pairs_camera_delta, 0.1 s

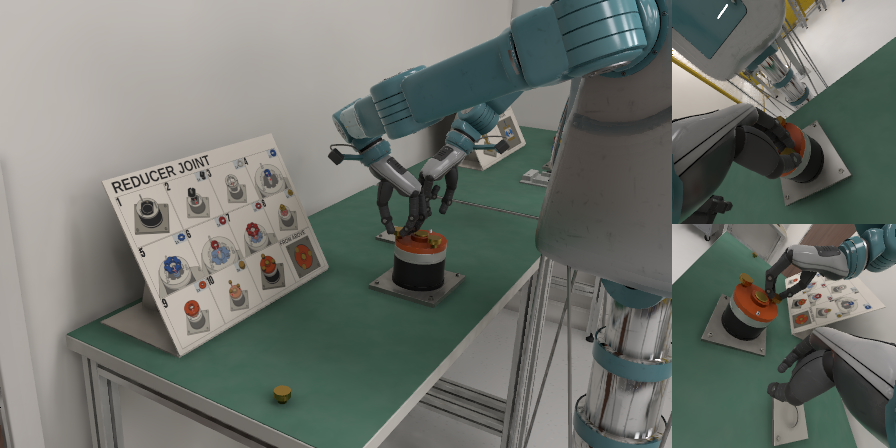R 214 -32 1459, -3 93 36, -88 15 -45, 10, tips 16 29 124, 15 65 126, 7 43 74. L 121 8 1304, -2 94 35, -91 -16 38, 12, tips 21 -34 123, 23 -59 124, 7 -63 125. Base. Camera 589, 3 -93 -36

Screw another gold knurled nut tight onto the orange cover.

R: position x=+1 y=+0 z=+1 rotation rx=-0.1 ry=+0.0 rz=+0.0 grip=+1 thumb thumb_x=+0 thumb_y=-1 thumb_z=+0 index index_x=+0 index_y=+1 index_z=-1 middle middle_x=+0 middle_y=+0 middle_z=+0 | L: position x=+2 y=-2 z=+4 rotation rx=+0.4 ry=+0.0 rz=+0.4 grip=-12 thumb thumb_x=-5 thumb_y=-6 thumb_z=-2 index index_x=+0 index_y=+1 index_z=+0 middle middle_x=+0 middle_y=+5 middle_z=-2 | base forward=+0 left=+0 turn_left=+0.0
